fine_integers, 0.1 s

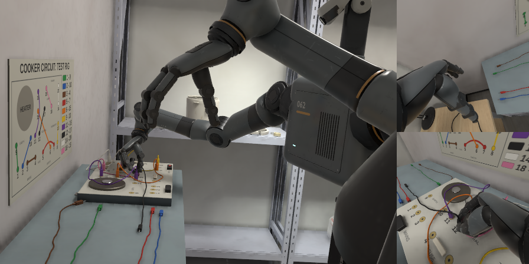R 434 -610 57, -20 56 -80, 98 15 -14, 2, tips 17 33 124, 24 58 125, 6 44 75, -13 40 67. L 547 184 372, 0 0 -100, -100 0 0, 96, tips 17 13 122, 29 -106 123, 6 -107 125, -18 -107 121. Base. Camera 769 811 468, -37 -91 -17, -93 36 8
43369,-60958,5702,-17064,-18958,-3959,171,1706,3289,12357,2448,5812,12502,560,4408,7496,-1311,4036,6695,54702,18356,37221,22212,-22211,-5,9600,1693,1269,12195,2906,-10599,12348,560,-10691,12459,-1799,-10701,12100,0,0,0

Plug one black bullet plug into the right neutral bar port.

43389,-60956,5735,-17080,-18931,-3985,0,1655,3239,12357,2462,5454,12499,560,4410,7507,-1326,4030,6670,54704,18372,37216,22212,-22211,-2,9600,1693,1269,12195,2906,-10599,12348,560,-10691,12459,-1799,-10701,12100,6,-2,-1
